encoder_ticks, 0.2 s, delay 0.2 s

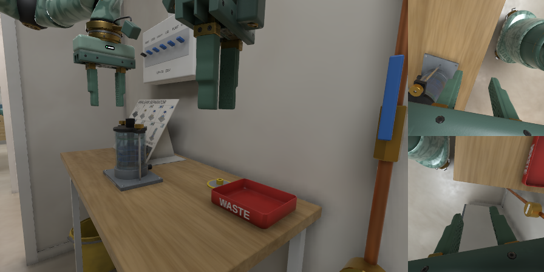R joints 84 50 -92 106 113 -100 160, 442 -237 248, 0 1 -100, 95 30 0, 42. L joints 84 25 -93 102 113 -102 -159, 419 71 245, 0 -1 -100, -100 -3 0, 42. Torso joints 448. Base. Camera 258 -410 240, 68 72 -14, 73 -68 3
3003,2612,1006,3250,3333,909,3867,42,3004,2332,992,3209,3331,885,240,42,448,0,0,2048

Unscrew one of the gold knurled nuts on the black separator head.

3003,2612,1005,3250,3333,909,3867,42,3004,2333,992,3210,3331,885,240,42,448,47,101,2030
